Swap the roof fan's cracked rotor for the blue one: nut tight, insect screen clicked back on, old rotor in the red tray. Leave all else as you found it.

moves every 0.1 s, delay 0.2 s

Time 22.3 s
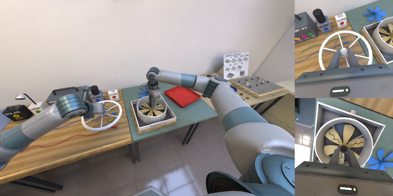C541 R511640381500600500447500585029e590576349 L431619351495578562600500509031e365597273

R501499499501429500500
R501499499501430500500
R501499499501430500500
R501499500501429500500
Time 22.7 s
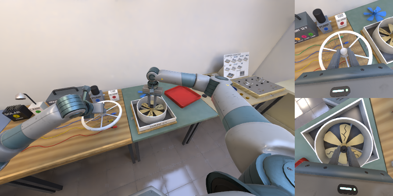C541 R511640381500600499401500517029e590574349 L431619351495578562600500509031e365597273

R501499500501431500500
R500499499501444500500
R500499499501461500510
R500499499501478500500
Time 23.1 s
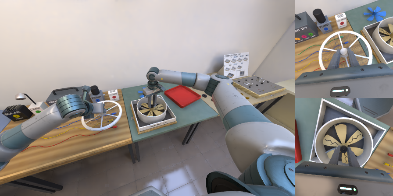C541 R511640381500600499420499440029e590572350 L431619351495578562600500509031e365597273

hold
R500498499500497500500
R500498499500503500500
R500499499500522500500
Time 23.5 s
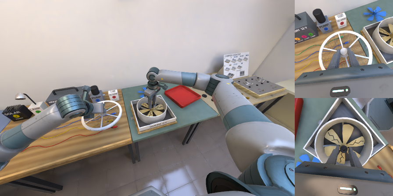C541 R511640381500600500439500421039e590572350 L431619351495578562600500509031e365597273

R500499499500544500500
R500499499500560500500
R500499499500566500500
R500499499500567500500
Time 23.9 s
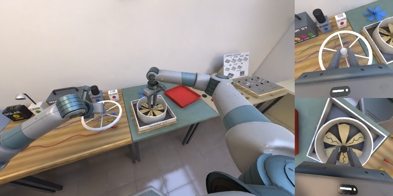C541 R511640381500600500418500443039e590572350 L431619351495578562600500509031e365597273

R500499499500567500500e498504500
R500499499500567501500
R500499499500567501500
R500499499500568501500
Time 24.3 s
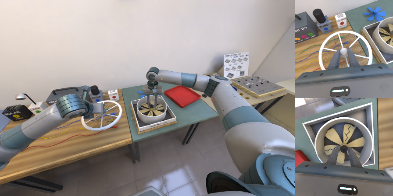C541 R511640381500600500402500518039e590574349 L431619351495578562600500509031e365597273

R500499499500568500500
R500499499500568500500
R500500499500567500500
R500499499500567501500
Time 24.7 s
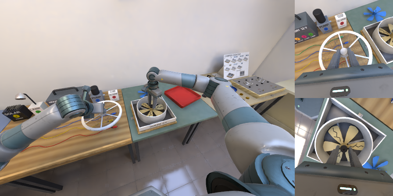C541 R511640381500600500444500583039e590575349 L431619351495578562600500509031e365597273

R500499499500567501500e498504500
R501499498500567500500
R500499499500568500500
R500499499500568500500
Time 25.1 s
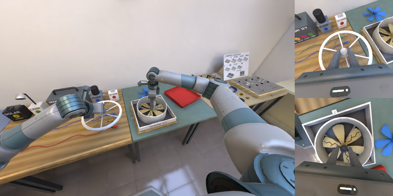C541 R511640381500600500520500598039e590578349 L431619351495578562600500509031e365597273

R500499499500568500500
R500499499500567500500
R500498499500567500500
R500499499500567500500
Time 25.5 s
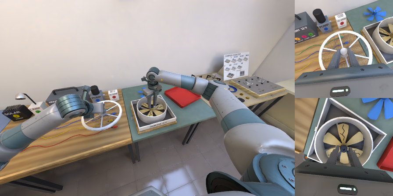C541 R511640381500600500584500553039e589579349 L431619351495578562600500509031e365597273

R500499499500567501500
R500499499500567500500
R501499499500568500500
R501499498500568500500
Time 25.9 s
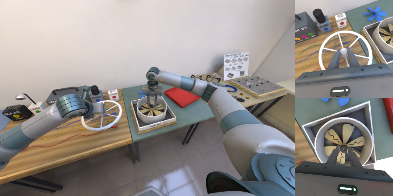C541 R511640381500600500597500477039e589582348 L431619351495578562600500509031e365597273

R500499499500568500500
R500499499500567500500e497506499
R500500499500564500500
R500499499500545500500
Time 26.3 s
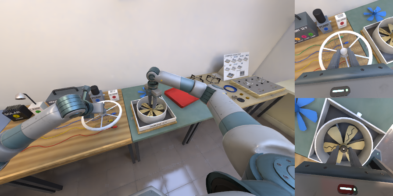C541 R511640381500600500551500414039e588585348 L431619351495578562600500509031e365597273

R500499498500524500500
hold
R500499499
hold
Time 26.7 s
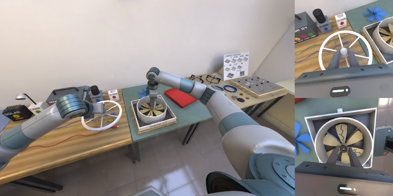C541 R511640381500600500505500400039e588587347 L431619351495578562600500509031e365597273

hold
R500499499500500500461
hold
hold
hold
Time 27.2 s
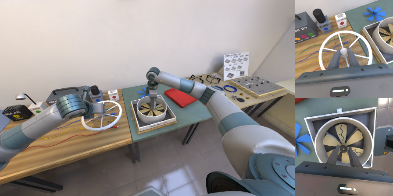C541 R511640381500600500504500400029e587587347 L431619351495578562600500509031e365597273

R500499499500487500500
R500499499500465500500
R500499499500445500500
R500499499501434500500
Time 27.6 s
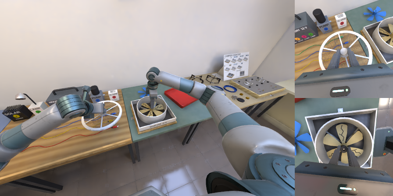C541 R511640381500600500511500401029e587587347 L431619351495578562600500509031e365597273

R500499499501430500500
R500499498500429500500
R500499498501429500500
R500499498501429500500
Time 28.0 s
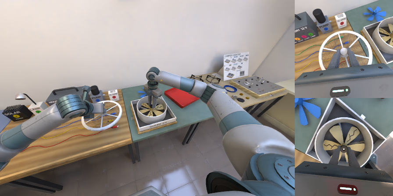C541 R511640381500600500577500436029e588584348 L431619351495578562600500509031e365597273

R501499498501429500500
R501499498500429500500
R501499498500429500500
R501499498500430500500
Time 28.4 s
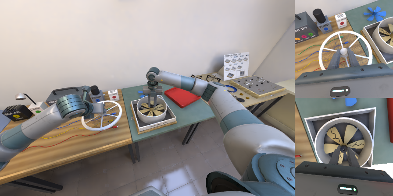C541 R511640381500600500599500514029e589581348 L431619351495578562600500509031e365597273

R501499498500429499500
R501499498500429499500
R501499498500429500500
R501499498501429500500
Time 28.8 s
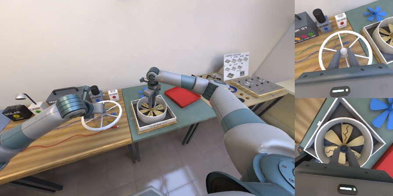C541 R511640381500600500556500583029e589579349 L431619351495578562600500509031e365597273

R501499499501429500500
R501498499501429499500
R501499499501430499500
R501499499501430499500
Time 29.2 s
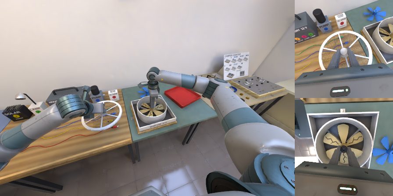C541 R511640381499600500475500597029e590577349 L431619351495578562600500509031e365597273

R501499499501429500500
R501499499501429500500
R501499499501429500500
R501499499501429500500
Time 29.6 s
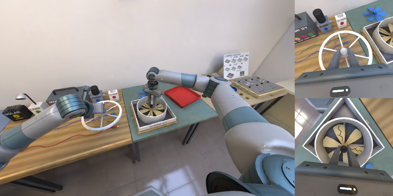C541 R511640381500600499412500547029e590575349 L431619351495578562600500509031e365597273

R501499499501429500500
R501499499501429500500
R501499499500438500500
R500499499500452500500e499495501
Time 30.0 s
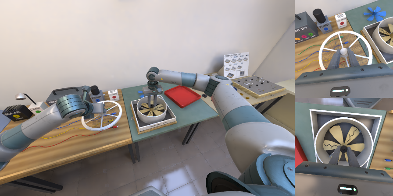C541 R511640381500600500406500466029e590573350 L431619351495578562600500509031e365597273

R500499499500470500510
R500499499500485500500
hold
hold
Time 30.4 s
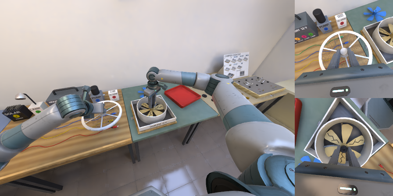C541 R511640381500600500437500422039e590571350 L431619351495578562600500509031e365597273

R500498499500512500500
R500498499500533500500
R500499499500552500500
R500499499500563500500
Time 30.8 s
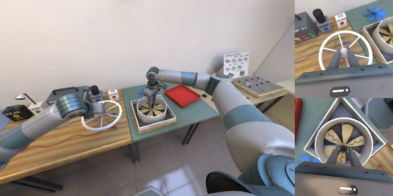C541 R511639381500600499433500425039e590571350 L431619351495578562600500509031e365597273

R500499499500566500500
R500499499500567500500
R500499499500568500500
R500499499500568500500
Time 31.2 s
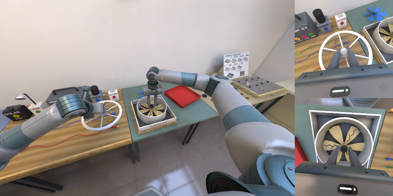C541 R511639381500600499401500488039e590573350 L431619351495578562600500509031e365597273

R500499499500568500500
R500499499500567500500e499502500
R500499499500567500500
R501499499500567500500
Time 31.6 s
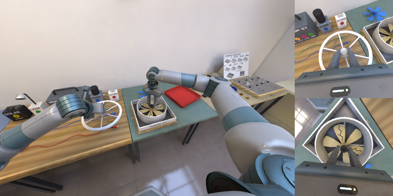C541 R511639381500600500422500563039e590575349 L431619351495578562600500509031e365597273

R500499499500568500500
R500499498500568500500
R500499498501567500500
R500499499501567500500
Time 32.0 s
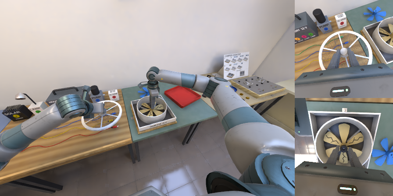C541 R511639381500600500491501600039e590575349 L431619351495578562600500509031e365597273

R500499499501567500500
R500499499500568501500
R500499499500568501500
R500499499500567501500
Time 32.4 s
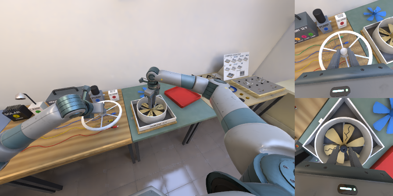C541 R511639381500600500565500576039e589578349 L431619351495578562600500509031e365597273

R500499499500567500500
R500499499500567500500
R500499499500568500500
R500499499500568500500
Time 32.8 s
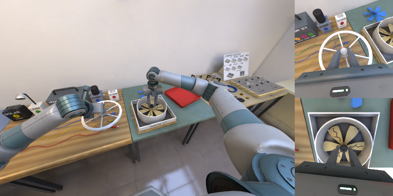C541 R511639381500600500600500507039e589581348 L431619351495578562600500509031e365597273

R501499499500567500500
R501499499500567500500e497507499
R500499499500567500500
R500499498500568500500
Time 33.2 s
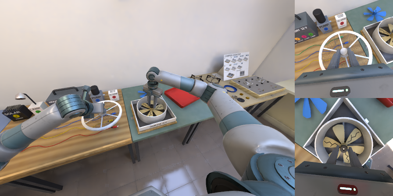C541 R511639381500600500575500433039e588584348 L431619351495578562600500509031e365597273

R500499498499556500500
R500499499500534500500
R500499499500515500500
R500499499
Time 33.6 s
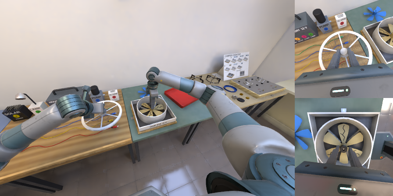C541 R511639381500600500511500401039e588586347 L431619351495578562600500509031e365597273

hold
hold
R500499499500499500462
hold
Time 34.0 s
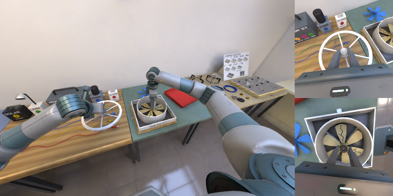C541 R511640381500600500504500400039e587587347 L431619351495578562600500509031e365597273

hold
hold
R500499499500496500500
R500499499500477500500
R500499499500455500500
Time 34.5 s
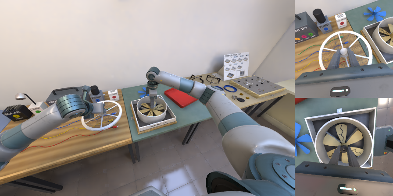C541 R511640381500600500504500400029e587587347 L431619351495578562600500509031e365597273

R500499499500438500500
R500499499500432500500
R500499499500430500500
R500499498501429500500
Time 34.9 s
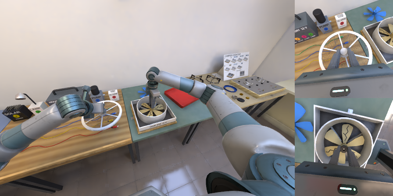C541 R511640381500600500544500410029e588585348 L431619351495578562600500509031e365597273

R501499498501429500500
R501499498500429500500
R501499498500429500500
R501499498500429500500
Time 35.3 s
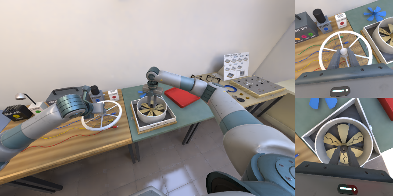C541 R511639381500600500596500473029e588582348 L431619351495578562600500509031e365597273

R501499498500429500500
R501499498500429500500
R501499498500429500500
R501499498500429500500
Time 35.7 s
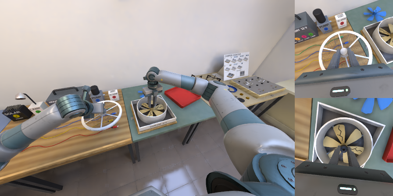C541 R511639381500600500585500553029e589580349 L431619351495578562600500509031e365597273

R501499498500429500500e499491502
R501499499500429500500
R501499499500430500500
R501499499501430500500
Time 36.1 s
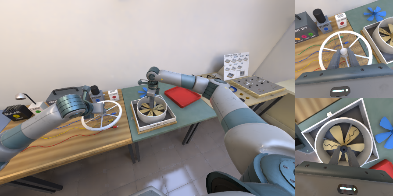C541 R511639381500600500517500599029e590577349 L431619351495578562600500509031e365597273

R501499499501429500500
R501499499500429500500
R501499499501429500500
R501499499501429500500
